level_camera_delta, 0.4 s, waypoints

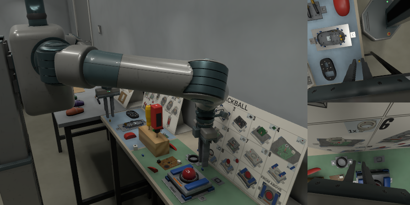R 183 618 918, 0 100 0, 23 0 -97, 23. L -271 611 1398, 0 100 0, -90 0 -44, 19. Base. Camera 656, -1 36 93, 100 3 0

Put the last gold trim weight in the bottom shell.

R501501500500500500500 L497524502500500500500 B500500500
